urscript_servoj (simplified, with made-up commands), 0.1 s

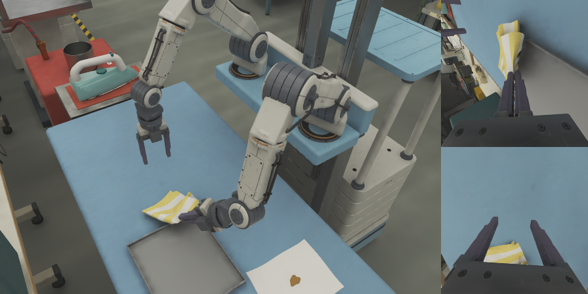R joints -14 38 105 0 37 -69, 701 -77 911, 0 0 -100, -99 12 0, 65. L joints 21 49 113 80 50 -68, 736 167 897, 35 -67 -66, -26 61 -75, 2. Torso joints 731. Camera 970 710 1745, -39 -60 -70, -84 54 0
right: servoj([-0.2503, 0.6694, 1.8292, 0.0040, 0.6424, -1.2078])
right: rq_move(48)
left: servoj([0.3701, 0.8483, 1.9636, 1.3931, 0.8643, -1.1864])
left: rq_move(249)
set_torso([0.731])

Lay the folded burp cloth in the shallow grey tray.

left: servoj([0.4457, 0.9059, 1.7977, 1.2137, 0.9235, -1.0824])
left: rq_move(255)
